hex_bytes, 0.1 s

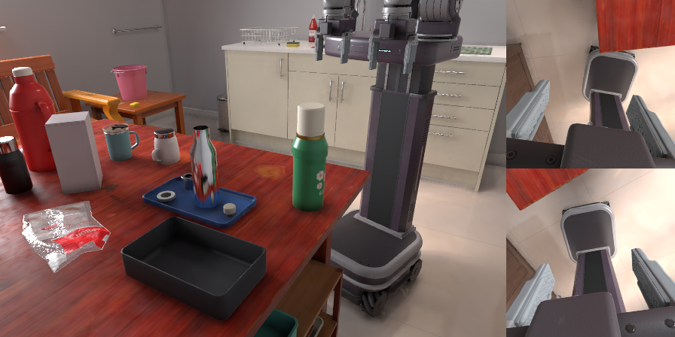R 257 181 1281, 0 100 0, -66 0 75, 94. L 371 175 1039, 0 100 0, -66 0 75, 94. Base. Camera 1252, -1 41 91, 100 3 0

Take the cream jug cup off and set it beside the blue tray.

7FE8048008008008000007FE8047FF8008008000007F879786D
